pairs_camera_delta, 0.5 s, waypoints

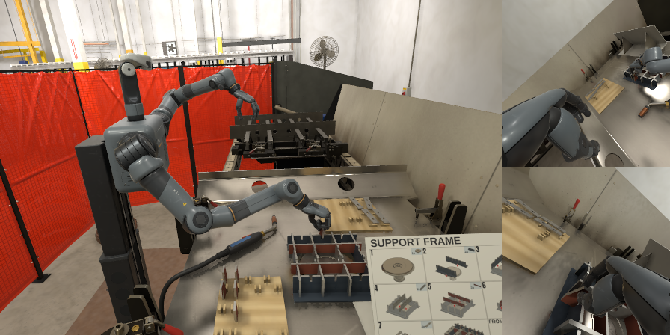R 274 242 1101, 18 92 34, 97 -11 -20, 0, tips 23 42 121, 25 60 124, 6 44 74, -13 40 66. L -19 -248 1380, 5 94 33, -97 -3 23, 45, tips 17 -16 123, 26 -78 125, 6 -77 125, -15 -78 121. Base. Camera 714, -5 -94 -34

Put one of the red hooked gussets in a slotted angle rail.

R: position x=+0 y=+13 z=+1 thumb thumb_x=+1 thumb_y=+7 thumb_z=-3 index index_x=+0 index_y=-6 index_z=-2 middle middle_x=+0 middle_y=+0 middle_z=+0 ring ring_x=+0 ring_y=+0 ring_z=-1 | L: position x=+0 y=+0 z=+0 rotation rx=+0.0 ry=+0.4 rz=-0.2 thumb thumb_x=+0 thumb_y=+1 thumb_z=+0 index index_x=+0 index_y=-1 index_z=+0 middle middle_x=+0 middle_y=+0 middle_z=+0 ring ring_x=+0 ring_y=+0 ring_z=+0 | base forward=+0 left=+0 turn_left=+0.0
